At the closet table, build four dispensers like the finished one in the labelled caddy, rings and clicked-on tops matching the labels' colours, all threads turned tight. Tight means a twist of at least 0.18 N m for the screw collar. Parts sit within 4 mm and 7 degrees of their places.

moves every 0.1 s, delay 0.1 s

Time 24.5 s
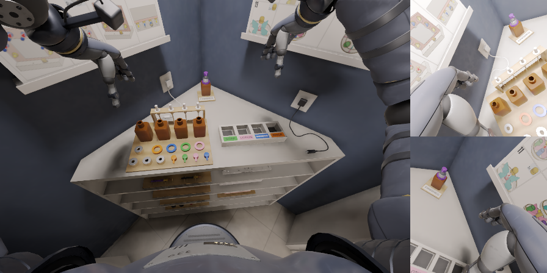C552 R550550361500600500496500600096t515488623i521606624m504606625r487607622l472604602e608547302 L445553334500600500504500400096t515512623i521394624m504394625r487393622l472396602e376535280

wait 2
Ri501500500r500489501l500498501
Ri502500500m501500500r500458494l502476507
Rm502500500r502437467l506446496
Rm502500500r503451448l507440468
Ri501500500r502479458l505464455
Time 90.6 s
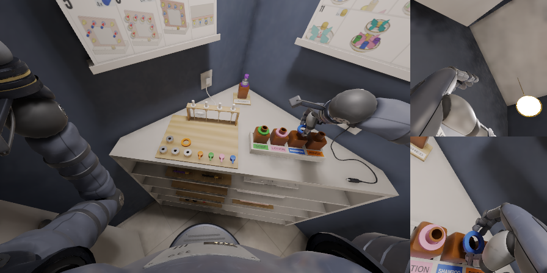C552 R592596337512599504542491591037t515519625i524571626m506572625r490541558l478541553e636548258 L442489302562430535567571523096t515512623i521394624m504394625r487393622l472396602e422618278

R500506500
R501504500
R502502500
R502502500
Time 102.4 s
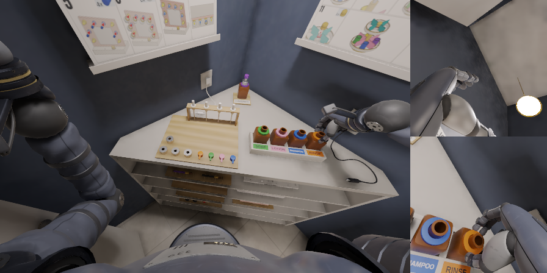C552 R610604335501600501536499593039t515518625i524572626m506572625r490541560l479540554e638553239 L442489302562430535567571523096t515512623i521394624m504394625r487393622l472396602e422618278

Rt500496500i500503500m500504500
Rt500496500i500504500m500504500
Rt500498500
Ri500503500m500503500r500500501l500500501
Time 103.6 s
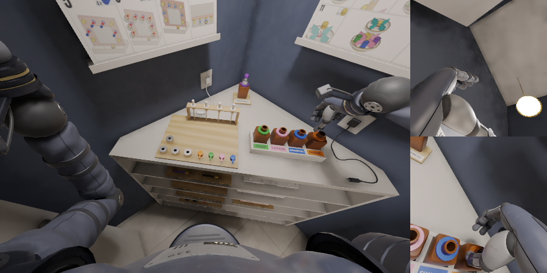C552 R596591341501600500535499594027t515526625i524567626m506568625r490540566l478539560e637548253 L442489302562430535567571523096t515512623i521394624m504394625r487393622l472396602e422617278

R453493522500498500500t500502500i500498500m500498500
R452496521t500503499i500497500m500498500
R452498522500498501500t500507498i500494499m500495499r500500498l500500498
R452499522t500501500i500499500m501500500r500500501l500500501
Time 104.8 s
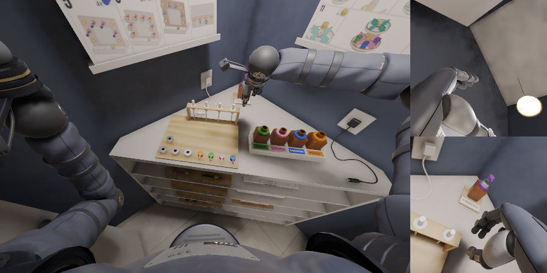C552 R536589369500600500528500596022t515529624i524565625m506565626r490540566l479539560e600534306 L442489302562430535567571523096t515512623i521394624m504394625r487393622l472396602e422617278

R482506508500499500500
R493505504
hold
hold
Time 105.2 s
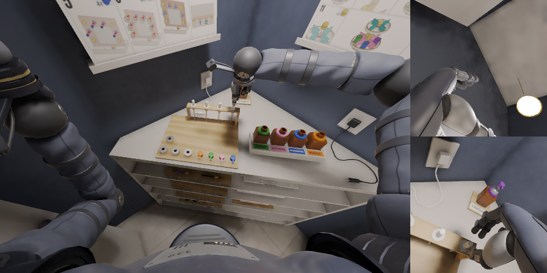C552 R531591372500600500528500596022t515529624i524565625m506565626r490540566l479539560e595535309 L442489302562430535567571523096t515512623i521394624m504394625r487393622l472396602e422617278

hold
R499506499t500504500i500496500m500495500
R499512499t500505500i500495500m500494500
R500516499t500505500i500495500m500494499
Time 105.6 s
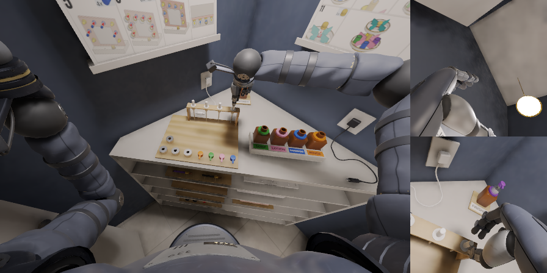C552 R531593372500600500528500596015t515532624i524562625m506561626r490540566l479539560e596536309 L442489302562430535567571523096t515512623i521394624m504394625r487393622l472396602e422617278

R501515499t500504500i500495500m500494499
R501509499t500504500i500495500m500495500
R500503500t499504500i500495500m500495500
Rt499505500i500495500m500495500
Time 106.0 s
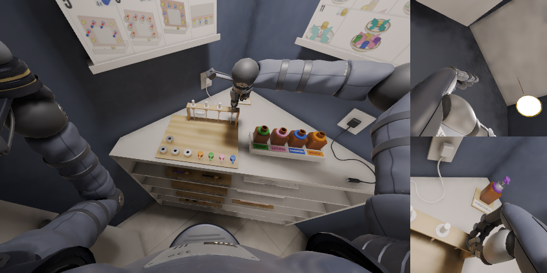C552 R531597371500600500528500596005t515536625i524556626m506555626r490540566l479539560e596538310 L442489302562430535567571523096t515512623i521394624m504394625r487393622l472396602e422617278

Rt500499500i500494500m500500499
Rt500504499i499498499m500498499
Rt501509497i499498498m500496498r500500498l500500498
Rt501511496r500500497l501500497
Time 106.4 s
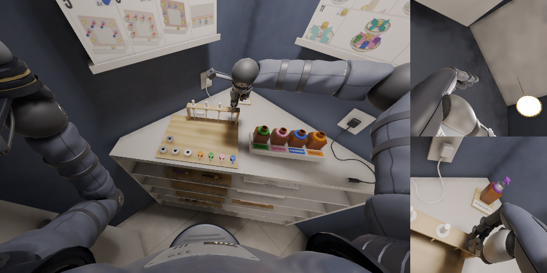C552 R531597371500600500528500596003t515536625i524554625m506554625r490540566l478539559e596538310 L442489302562430535567571523096t515512623i521394624m504394625r487393622l472396602e422617278

Rt501509497i499497499r500500497
Rr500500497l501501497
Rr500500497
R500499500r500500497l501500498
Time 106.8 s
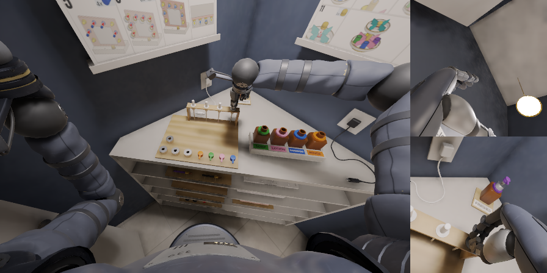C552 R531597371500600500528500596002t515538624i524555626m506554625r490540562l479540556e596538310 L442489302562430535567571523096t515512623i521394624m504394625r487393622l472396602e422617278

R500492500r500500497l500500498
R500482500
R500467500i499496498m499495498r500501498l500501498
R500455499
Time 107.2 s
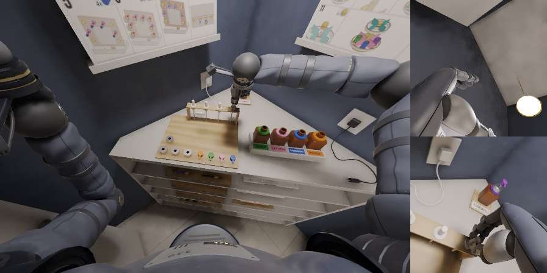C552 R531590371500600500528500596002t516538624i524555625m506554625r490540559l479540553e596535309 L442489302562430535567571523096t515512623i521394624m504394625r487393622l472396602e422617278

R500453499e499475494
R501459499m500496498r500501499l500501499e498479495
R505472495
R510485489
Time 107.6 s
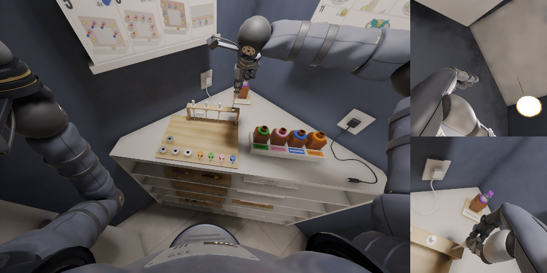C552 R532573371500600500528500596002t516538624i524555625m506554625r490541557l478541552e596527307 L442489302562430535567571523096t515512623i521394624m504394625r487393622l472396602e423618278

R521492478t500507498r499501499
R530494467
R536496461
R537497460t500509498m500495498r500501499l500500499
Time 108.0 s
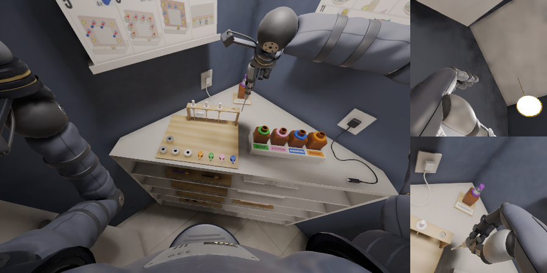C552 R543570358500600501528500596002t515537624i524555625m506554625r490542557l478541552e609527297 L442489302562430535567571523096t515512623i521394624m504394625r487393622l472396602e422618278

R536499461t500510497i499495499
R533501464t500511496m500494497
R524503474
R515505484i498495498
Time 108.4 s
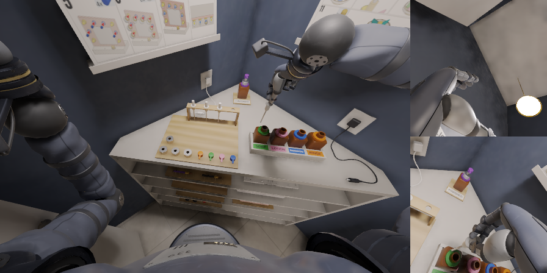C552 R556570344500600501528499596001t516538624i524555626m506554625r490543556l478541551e620530286 L442489302562430535567571523096t515512623i521394624m504394625r487393622l472396602e422618278

R506504493t499508497i499496498m500495497
Rt499507498m500496498
R499501500i499497499
hold
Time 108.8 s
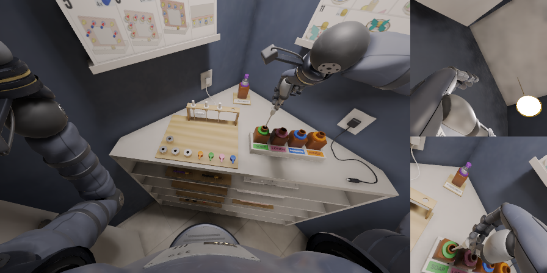C552 R558572342500600500528500596002t515537624i524554625m506554625r490543556l478541551e624533281 L442489302562430535567571523096t515512623i521394624m504394625r487393622l472396602e422618278

hold
R500502501501500498500
R499504502503500497500
R498509501
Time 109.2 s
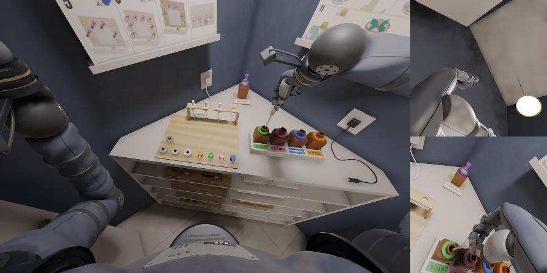C552 R558573342502600502528497596002t515537624i524555626m507554625r490543556l478541551e623533282 L442489302562430535567571523096t515512623i521394624m504394625r487393622l472396602e422618278

R499513500501500499500e499500501
R501517500
R501519500
R500522500
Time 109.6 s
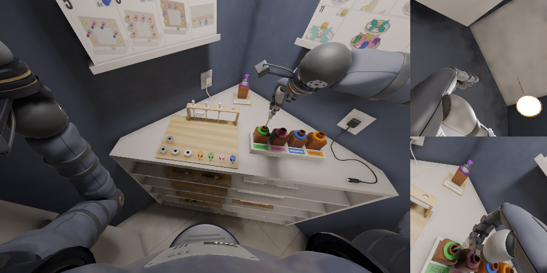C552 R558580342503600503528496596002t515537624i524555626m507554625r490543556l478541551e623534282 L442489302562430535567571523096t515512623i521394624m504394625r487393622l472396602e422618278

R499522500
R500520500
R500518499
R500518499
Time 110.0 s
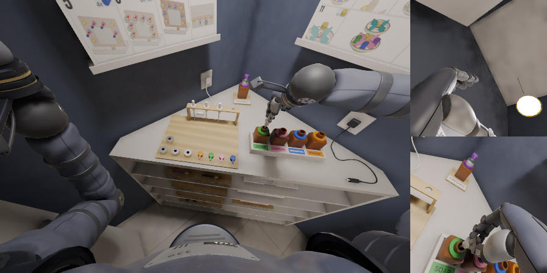C552 R558588342503600503528496596002t515537624i524555626m507554625r490543556l478541551e624538283 L442489302562430535567571523096t515512623i521394624m504394625r487393622l472396602e422618278

R500518500
R500516500
R500513500
R500508500
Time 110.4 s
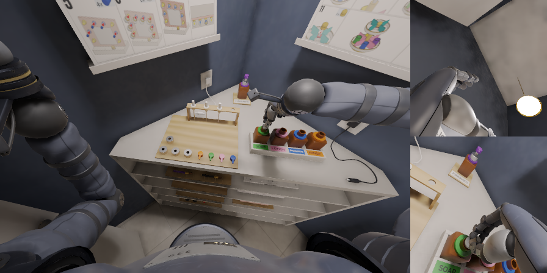C552 R558595342503600503527496596002t515537624i524555626m507554625r490543556l478541551e624540284 L442489302562430535567571523096t515512623i521394624m504394625r487393622l472396602e422618278

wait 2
Rt500504499i500498499m500498499
R500501500t500499500i500499500m500499500
Rt500499500i500502500m500502500
Rt500497500i500503500m500503500
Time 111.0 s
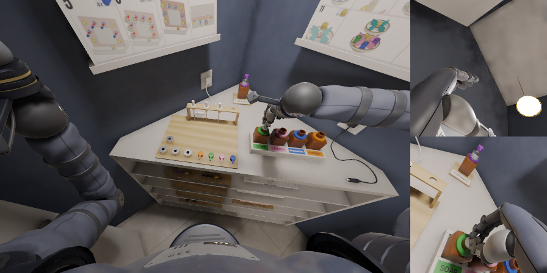C552 R558596342503600503528496596004t515536625i524555626m506555625r490543556l478541551e624541284 L442489302562430535567571523096t515512623i521394624m504394625r487393622l472396602e422618278

R500501500t500497500i500504500m500505500
Rt500493500i500509500m500510500r500499502l500499501
Rr500500504l501497503
Ri500505500m500505500r500499503l501498505
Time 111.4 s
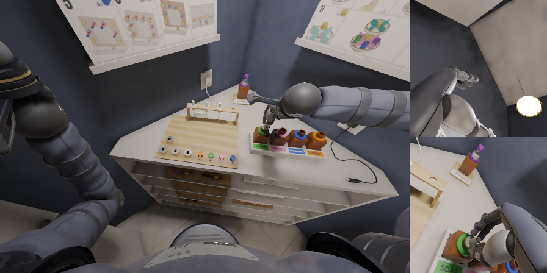C552 R558596342503600503528496596019t515530625i524564625m506564625r490542558l478540552e624541284 L442489302562430535567571523096t515512623i521394624m504394625r487393622l472396602e422618278

Rr500498506
R500498500r500498505
R500492500r500499505l500501503
R499486500r500500502
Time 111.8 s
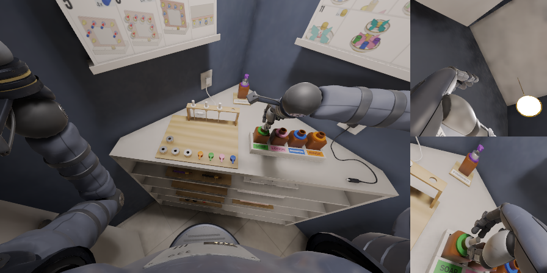C552 R558595342503600503527496596022t515528625i524565626m507565625r490540564l478539557e624540284 L442489302562430535567571523096t515512623i521394624m504394625r487393622l472396602e422618278

R495482499500499500500r500500502l500500502
R488482497500497500500t500496500i500504500m500504500
R473491494500492500500t500489500i500511500m500511500l501500501e487490514
R460502492499488500500l501500501e481491522
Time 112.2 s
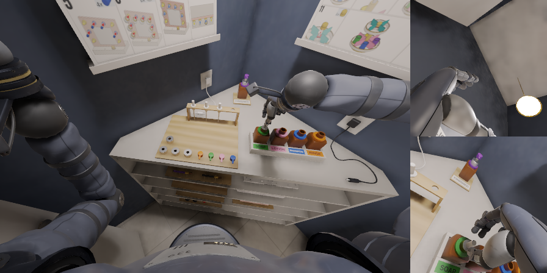C552 R552589341503600503522496597031t515524625i524570626m507570625r490540566l478539559e621537286 L442489302562430535567571523096t515512623i521394624m504394625r487393622l472396602e422618278

R453510491499486500500e477495527
R451515490499486500500e475498529
R451517489499486501500
R452518489499486501500
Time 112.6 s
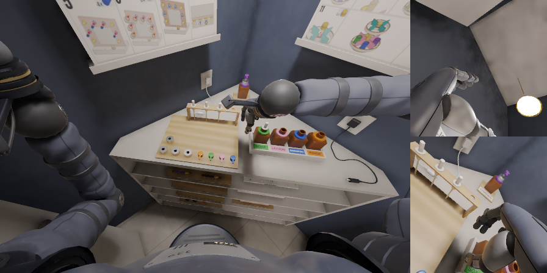C552 R532594337502600502502498600044t515518625i524576626m507576625r490540566l479539559e610536299 L442489302562430535567571523096t515512623i521394624m504394625r487393622l472396602e423618278

R452518490500486501500
R452518490499486501500
R452518490499486501500
R452517491500485501500
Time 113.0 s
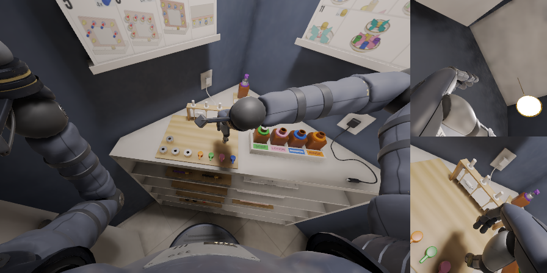C552 R511602333501600501481499598044t515517625i524576626m507576625r490540566l479539559e595539310 L442489302562430535567571523096t515512623i521394624m504394625r487393622l472396602e423618278

R452518490499485501500
R452518490499486501500
R455518491500487501500e463509514
R460518492500488501500
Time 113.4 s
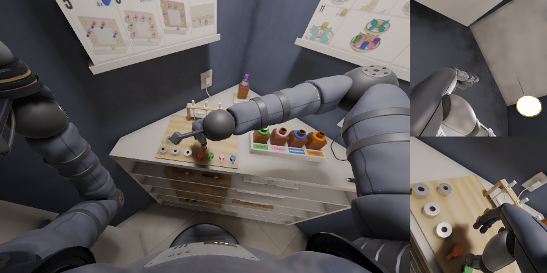C552 R491610328501600501461500592044t515517625i524576626m507576625r490540566l479539559e579544318 L442489302562430535567571523096t515512623i521394624m504394625r487393622l472396602e423618278

R471516494500492501500
R484513496500495500500
R494507498
hold
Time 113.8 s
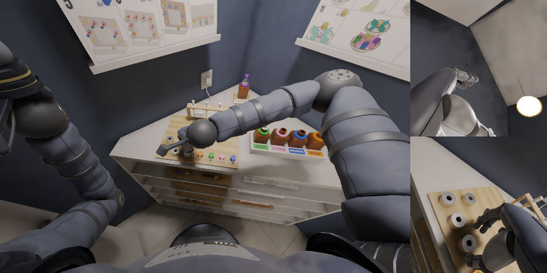C552 R482616327501600500453500588044t515517625i524576626m507576625r490540566l479539559e571547320 L442489302562430535567571523096t515512623i521394624m504394625r487393622l472396602e423618278

R500500500500500501500
R500499500
R500500500t500505500i500495500m500496500
R501505500t500506500m500495500
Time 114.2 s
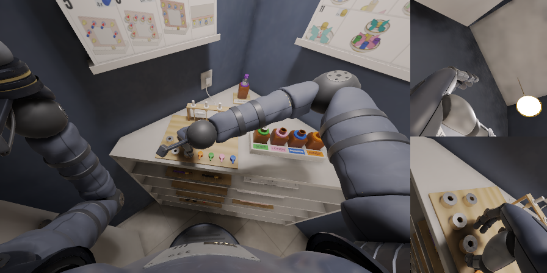C552 R482616327500600500453500588042t515518625i524575626m507575625r490540566l479539559e571547320 L442489302562430535567571523096t515512623i521394624m504394625r487393622l472396602e423618278

R501511500t500506500i500494500m500495500
R501514500t500505500i500494500m500495500
R501513500t500504500i500494500m500495500
R500509500t500504500i500494500m500495500
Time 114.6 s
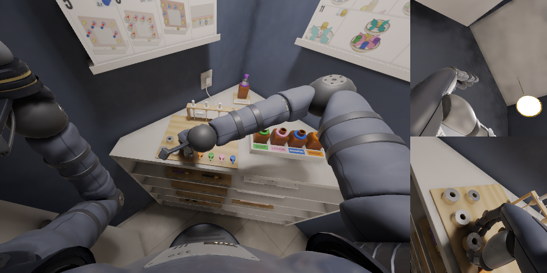C552 R482621327500600500453500588028t515525625i524568626m506569625r490540566l479539559e571551320 L442489302562430535567571523096t515512623i521394624m504394625r487393622l472396602e422618278

R500503500t500501500i500498500m500499500
Rt500508498i499497499m500498499r500500499l500500499
Rt501515496i499494498m500495498r500500497l500500497
Rt502519494i499492497m499493497
Rt502517495i499491497r500500497l501500497
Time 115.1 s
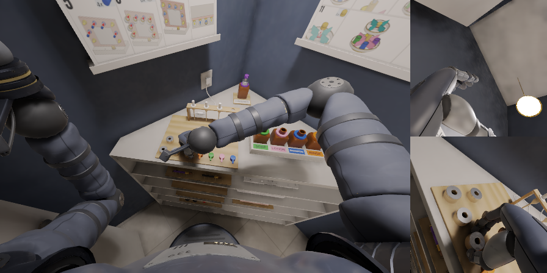C552 R482621327500600500453500588026t515526624i524567626m507568625r490540564l479539557e571551320 L442489302562430535567571523096t515512623i521394624m504394625r487393622l472396602e423618278

Rt502517495i498490497m500491497r500500497
Rr500500497l501501498
Rr500500497l500501498
hold
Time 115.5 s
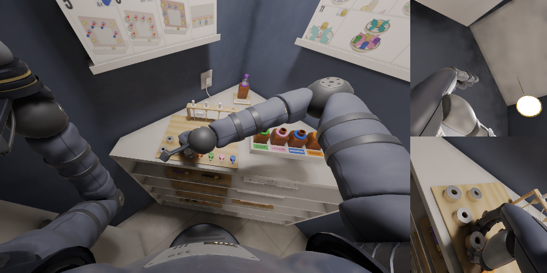C552 R482621327500600500453500588025t515527624i524566625m507567625r490540560l479540554e571551320 L442489302562430535567571523096t515512623i521394624m504394625r487393622l472396602e423618278

R500499500r500501497l500500498
R500492500
R503482501r500501498l500501498
R512469502500499500500
R523461504500498500500r500501499
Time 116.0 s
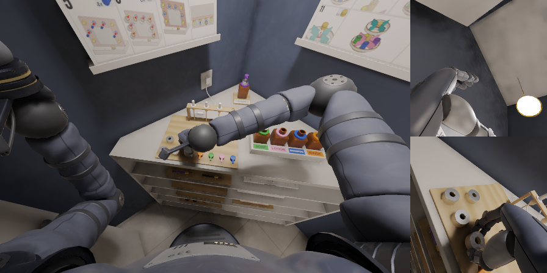C552 R483616327500600500453500588025t515527624i524566625m507567625r490541557l478541552e574546319 L442489302562430535567571523096t515512623i521394624m504394625r487393622l472396602e423618278

R534462506501498500500
R543468508502497499500
R548474509502496499500i499490498r499501499
R551479510502496499500
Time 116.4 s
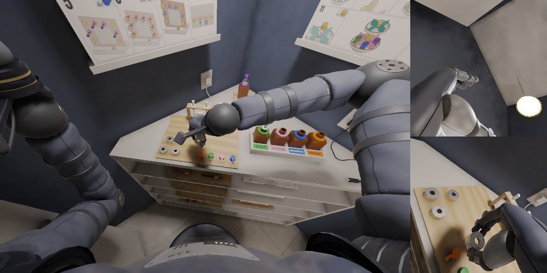C552 R499601330500600503449498586025t515527624i524566625m507567625r490542557l478541551e594537310 L442489302562430535567571523096t515512623i521394624m504394625r487393622l472396602e422618278

R552484510502497500500
R553486510502497500500
R554487510503496499500e546500455
R554488510503496499500e541502453
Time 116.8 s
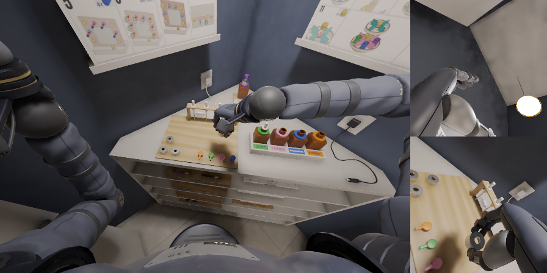C552 R521594334500600506445495583025t515527624i524566626m507567625r490542556l478542551e616537293 L442489302562430535567571523096t515512623i521394624m504394625r487393622l472396602e422618278

R553489510502496499500
R553489510502496499500
R552490510502496499500
R549492510502497499500
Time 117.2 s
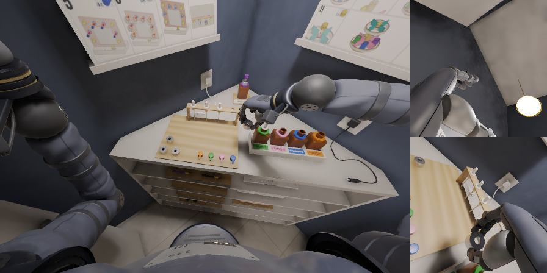C552 R544589339501600510440493580025t515526624i524566626m507567625r490542556l478542551e630541273 L442489302562430535567571523096t515512623i521394624m504394625r487393622l472396602e422618278

R537497508502498499500
R523502504501498499500
R510503502
hold
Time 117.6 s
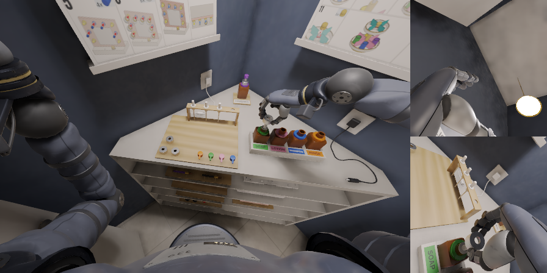C552 R558589341501599512437491577025t515526624i524566626m507567625r490542556l478542551e633544265 L442489302562430535567571523096t515512623i521394624m504394625r487393622l472396602e422618278

hold
hold
R499506499501500501500
R499511499
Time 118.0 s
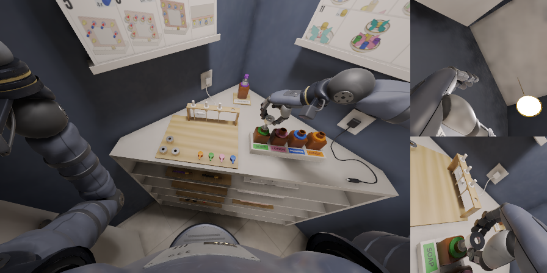C552 R558589342501599512437491577025t515526624i524566626m507567625r490542556l478542551e634545264 L442489302562430535567571523096t515512623i521394624m504394625r487393622l472396602e423618278

R499512499500500501500
R499509500
R500506501
R500504502
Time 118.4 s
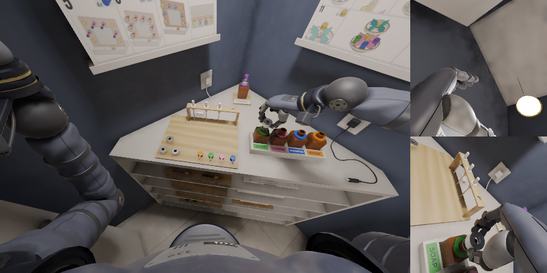C552 R558593341500599512437490577025t515526624i524566626m507567625r490542556l478542551e634546264 L442489302562430535567571523096t515512623i521394624m504394625r487393622l472396602e422618278

R500502502
R500502501
R500504499
R500506497
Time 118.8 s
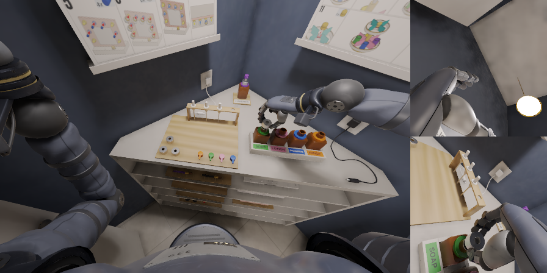C552 R558595342500599512437490577025t515526624i524566626m507567625r490542556l478542551e634546265 L442489302562430535567571523096t515512623i521394624m504394625r487393622l472396602e423618278

R500506497
R499505498
R499504500
R500503501
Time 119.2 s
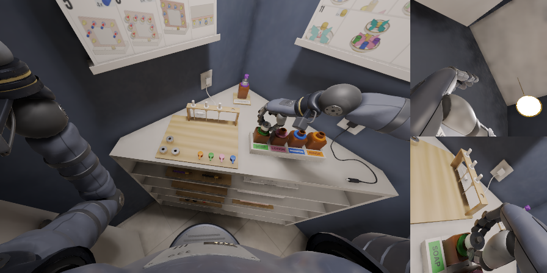C552 R558597341500599512437490577025t515526624i524566626m507567625r490542556l478542551e634546265 L442489302562430535567571523096t515512623i521394624m504394625r487393622l472396602e422618278

R501502502
R500502502
R500502502498500500500
R500503501496500501500
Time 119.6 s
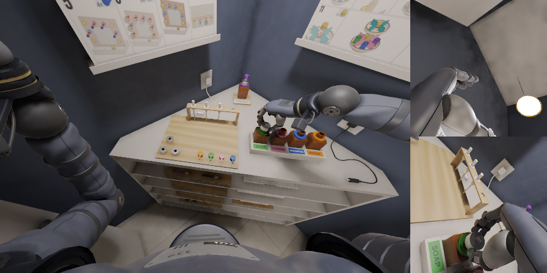C552 R558598342500599512437491577025t515526624i524566626m507567625r490542556l478542551e633546265 L442489302562430535567571523096t515512623i521394624m504394625r487393622l472396602e422618278

R500503501493500501500
R500504501490500501500e496493510
hold
hold
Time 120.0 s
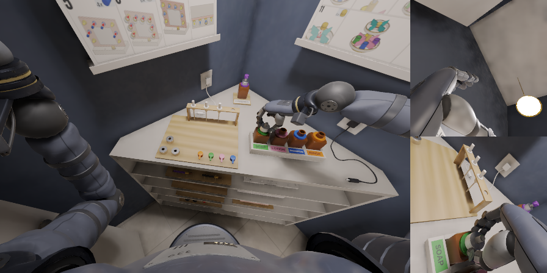C552 R558600342498600501437498578025t515526624i524566626m507567625r490542556l478542551e632545268 L442489302562430535567571523096t515512623i521394624m504394625r487393622l472396602e422618278

hold
hold
R500502500499516500500t502519495i498489497r500501499
R499502500498532500500t502520495m499491497
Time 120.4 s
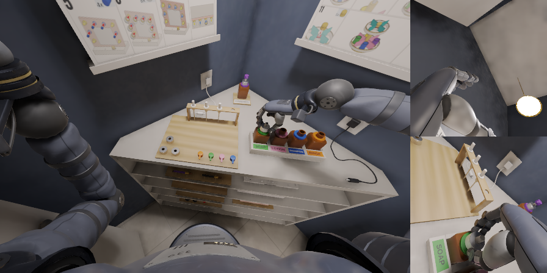C552 R558600342498600501439499579025t515526624i524566626m507567625r490542556l478542551e632545269 L442489302562430535567571523096t515512623i521394624m504394625r487393622l472396602e423618278

R499501500499539500500t503520495
R499501500500543500500
R499502500499547500500
R499502500499551500500
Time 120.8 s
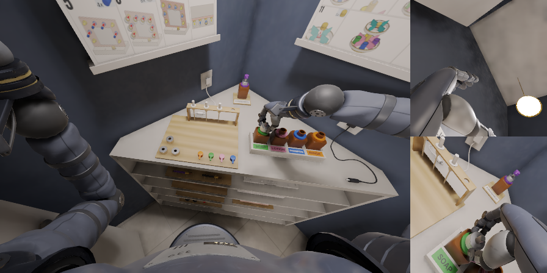C552 R558600342498600500494500600025t514527624i524566626m506567625r490543556l478542551e628543277 L442489302562430535567571523096t515512623i521394624m504394625r487393622l472396602e423618278

R499502500499554500500
R499502500499556499500e462491549
R499502500498557499500t504520494i498488496m500490497e458488546
R498502500498557499500e457478539
